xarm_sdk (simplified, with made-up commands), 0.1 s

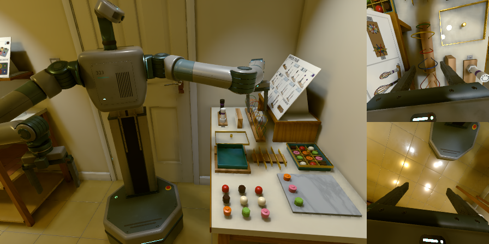R 465 -236 78, 0 0 -100, 0 100 0, 128. L 123 767 128, 3 9 -100, -29 -95 -10, 82. Base. Camera 1152 160 635, -88 14 -45, 18 98 -6
right.set_servo_cartesian([464.9, -236.3, 78.4, 179.8, -0.1, 180.0])
right.set_gripper_position(850)
left.set_servo_cartesian([123.4, 766.8, 128.4, -174.5, -0.1, -17.2])
left.set_gripper_position(548)
base.move(0.0, 0.0, 0.0)

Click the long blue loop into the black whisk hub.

right.set_servo_cartesian([465.0, -236.3, 78.2, 179.8, 0.0, 180.0])
left.set_servo_cartesian([124.7, 769.7, 99.1, -174.5, -0.1, -17.2])
base.move(0.0, 0.1, 0.0)
